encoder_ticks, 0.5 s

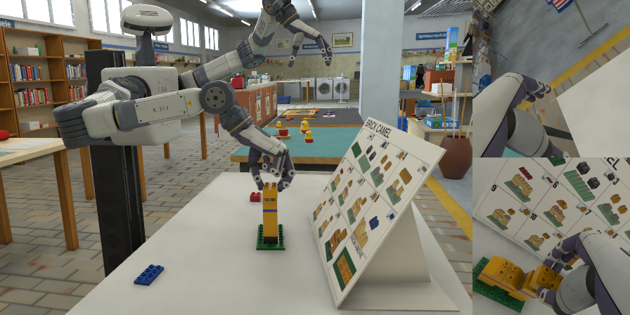R joints 59 76 -50 88 81 -62 1, 579 -490 142, 0 0 -100, 99 14 0, 25, tips 15 28 124, 23 68 125, 6 68 125, -10 42 56, -22 42 51. L joints 112 8 -73 66 70 -97 54, 630 -11 408, 0 0 -100, -100 0 0, 96, tips 15 12 123, 21 -106 124, 4 -106 125, -13 -107 122, -28 -104 102. Torso joints 587. Base. Camera 715 -1287 383, -25 94 -22, 97 25 -4
2721,2908,1477,3051,2973,1338,2061,25,15,28,124,23,68,125,6,68,125,-10,42,56,-22,42,51,3319,2137,1217,2795,2844,947,2667,96,15,12,123,21,-106,124,4,-106,125,-13,-107,122,-28,-104,102,587,0,0,2048

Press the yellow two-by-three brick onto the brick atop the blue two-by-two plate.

2711,2911,1477,3044,2990,1349,2032,10,19,60,110,21,50,119,5,51,117,-10,42,56,-22,42,51,3319,2137,1217,2795,2844,947,2667,96,15,12,123,21,-106,124,4,-106,125,-13,-107,122,-28,-104,102,587,0,0,2048
